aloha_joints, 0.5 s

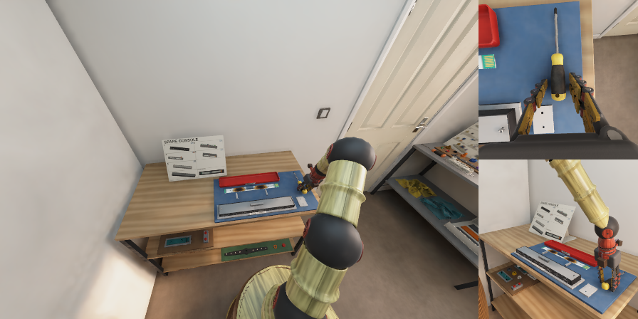R joints 50 32 24 86 22 25 127, 505 -495 38, 27 -7 -96, -27 -96 0, 50. Torso joints 252. Camera 54 153 901, 69 -28 -67, -38 -93 0
[0.873, 0.566, 0.427, 1.494, 0.391, 0.441, 2.209, 0.38, 0.252]

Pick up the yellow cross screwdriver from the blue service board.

[0.872, 0.564, 0.428, 1.494, 0.396, 0.438, 2.205, 0.08, 0.252]
